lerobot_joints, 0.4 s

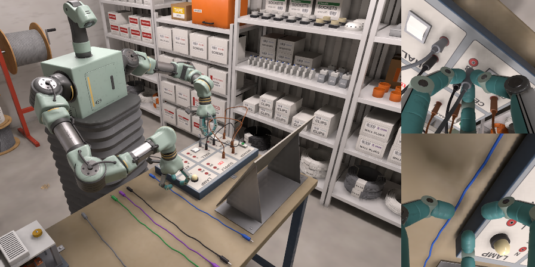R joints 59 24 -73 102 -153 111 143, 465 -48 50, 4 13 -99, 28 95 14, 36, tips 0 -26 133, 22 13 133, -23 13 133. L joints 40 64 -47 120 -140 99 158, 425 315 90, 17 -16 -97, -75 61 -24, 7, tips 0 11 145, 11 -6 146, -9 -5 146. Torso joints 449. Base. Camera 1012 -833 841, -41 76 -50, 88 47 -1
{"right_j1.pos": 59.4, "right_j2.pos": 23.6, "right_j3.pos": -72.9, "right_j4.pos": 102.5, "right_j5.pos": -152.6, "right_j6.pos": 110.7, "right_j7.pos": 142.9, "right_grip.pos": 25, "right_thumb_x.pos": 0.0, "right_thumb_y.pos": -26.1, "right_thumb_z.pos": 132.9, "right_index_x.pos": 22.1, "right_index_y.pos": 12.8, "right_index_z.pos": 132.6, "right_middle_x.pos": -22.6, "right_middle_y.pos": 13.1, "right_middle_z.pos": 132.6, "left_j1.pos": 39.8, "left_j2.pos": 64.2, "left_j3.pos": -46.7, "left_j4.pos": 120.4, "left_j5.pos": -140.5, "left_j6.pos": 99.3, "left_j7.pos": 157.5, "left_grip.pos": 5, "left_thumb_x.pos": 0.0, "left_thumb_y.pos": 11.5, "left_thumb_z.pos": 145.2, "left_index_x.pos": 10.8, "left_index_y.pos": -5.5, "left_index_z.pos": 145.8, "left_middle_x.pos": -9.3, "left_middle_y.pos": -5.3, "left_middle_z.pos": 145.7, "t1.pos": 448.7, "forward.pos": 0.0, "left.pos": 0.0, "turn_left.pos": 0.0}

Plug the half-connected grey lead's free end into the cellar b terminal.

{"right_j1.pos": 59.4, "right_j2.pos": 23.4, "right_j3.pos": -72.9, "right_j4.pos": 102.3, "right_j5.pos": -152.6, "right_j6.pos": 110.7, "right_j7.pos": 142.8, "right_grip.pos": 25, "right_thumb_x.pos": 0.0, "right_thumb_y.pos": -26.1, "right_thumb_z.pos": 133.6, "right_index_x.pos": 21.9, "right_index_y.pos": 12.9, "right_index_z.pos": 132.4, "right_middle_x.pos": -22.3, "right_middle_y.pos": 12.6, "right_middle_z.pos": 132.3, "left_j1.pos": 39.4, "left_j2.pos": 64.1, "left_j3.pos": -46.8, "left_j4.pos": 120.3, "left_j5.pos": -141.0, "left_j6.pos": 98.7, "left_j7.pos": 157.7, "left_grip.pos": 6, "left_thumb_x.pos": 0.0, "left_thumb_y.pos": -5.4, "left_thumb_z.pos": 135.3, "left_index_x.pos": -13.1, "left_index_y.pos": 8.0, "left_index_z.pos": 129.1, "left_middle_x.pos": 14.6, "left_middle_y.pos": 5.0, "left_middle_z.pos": 129.7, "t1.pos": 448.7, "forward.pos": -0.2, "left.pos": 0.1, "turn_left.pos": 0.0}
